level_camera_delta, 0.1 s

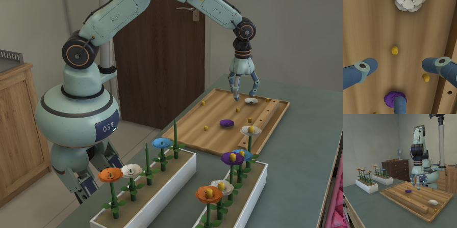R 250 603 1307, 0 100 0, 53 0 -85, 65, tips 0 -41 147, 36 20 147, -35 20 147. Base. Camera 699, -2 46 89, 100 3 0

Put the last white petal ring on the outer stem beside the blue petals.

R528515541500505500501t500500500i500500500m500500500 B500500500
